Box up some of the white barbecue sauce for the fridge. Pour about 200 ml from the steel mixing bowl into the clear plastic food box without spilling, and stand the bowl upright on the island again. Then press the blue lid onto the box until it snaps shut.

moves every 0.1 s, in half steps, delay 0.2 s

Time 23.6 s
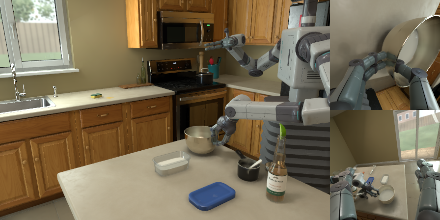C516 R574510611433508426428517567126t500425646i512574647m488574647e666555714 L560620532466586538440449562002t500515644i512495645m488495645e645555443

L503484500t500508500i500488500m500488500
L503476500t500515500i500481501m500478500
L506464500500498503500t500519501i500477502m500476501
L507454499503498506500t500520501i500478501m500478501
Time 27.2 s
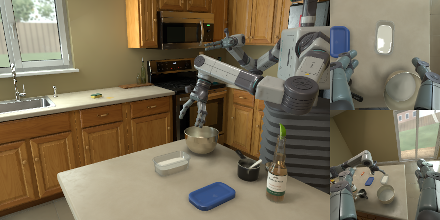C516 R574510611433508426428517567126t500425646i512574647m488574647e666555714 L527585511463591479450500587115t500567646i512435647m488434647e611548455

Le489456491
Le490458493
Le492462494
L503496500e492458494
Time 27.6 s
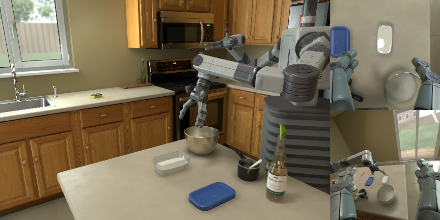C516 R574510611433508426428517567126t500425646i512574647m488574647e666555714 L527585511463590479450500587115t500567646i512435647m488434647e609537451

Le492462497
Le492468500
Le493466498
Le493464498
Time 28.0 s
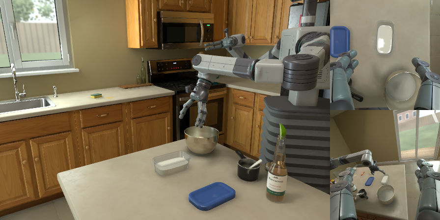C516 R574510611433508426428517567126t500425646i512574647m488574647e666555714 L527585511463590479450500587115t500567646i512435647m488434647e607528450

L503496500e491468503
Le493468501
Le491470505
Le491468505
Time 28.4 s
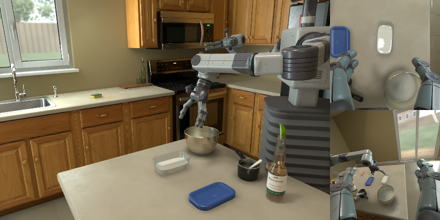C516 R574510611433508426428517567126t500425646i512574647m488574647e666555714 L527585511463591479450500587115t500567646i512435647m488434647e606520450

Le490462507
Le490466507
Le490468510
Re499498501 Le490464510
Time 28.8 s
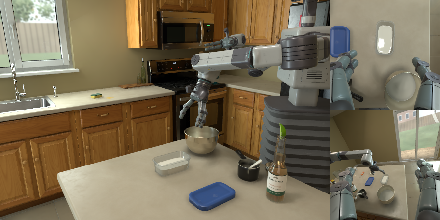C516 R574510611433508426428517567126t500425646i512574647m488574647e666555714 L527585511463590479450500587115t500567646i512435647m488434647e605513450

L503500500e488454514
Le490454515
hold
Le494484508
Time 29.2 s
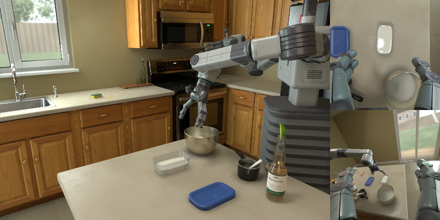C516 R574510611433508426428517567126t500425646i512574647m488574647e666554714 L527586511463590479450500587115t500567646i512435647m488434647e603505452

hold
hold
hold
L501498499
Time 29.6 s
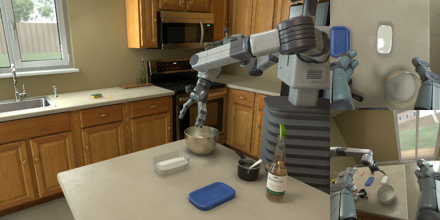C516 R574510611433508426428517567126t500425646i512574647m488574647e666554714 L527585511463590479450500587115t500567646i512435647m488434647e603501453

L492510494502500496500
L482524487505500490500
L469544479509500486500
L455560473512500483500
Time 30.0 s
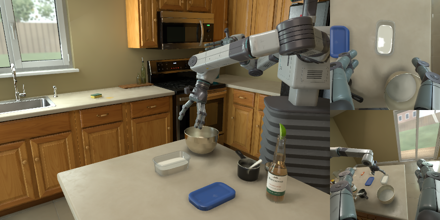C516 R574510611433508426428517567126t500425646i512574647m488574647e666554714 L525587510465592480450500587115t500567646i512435647m488434647e602501453

L449568469512500481500
L450568467512502481500
L451568469512502481500
L456566470512500483500
